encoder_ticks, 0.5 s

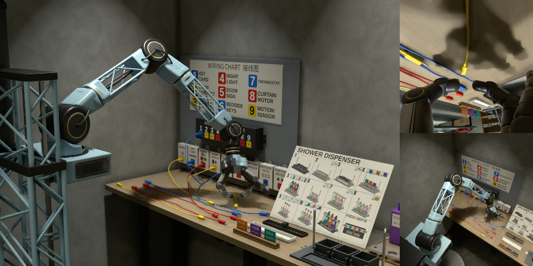R joints -10 60 -37 95 11 42 25, 669 -285 46, -26 -36 -90, 69 -72 9, 24, tips 0 -25 158, 30 125 156, 0 22 160, -30 125 157. Torso joints 511. Base. Camera -885 -1632 700, 69 70 -18, 71 -71 0
1931,2727,1627,3132,2171,2530,2335,24,0,-25,158,30,125,156,0,22,160,-30,125,157,511,0,0,2048

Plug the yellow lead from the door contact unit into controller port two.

1935,2762,1641,3113,2180,2515,2347,24,0,-25,158,30,125,156,0,22,160,-30,125,157,511,0,0,2048
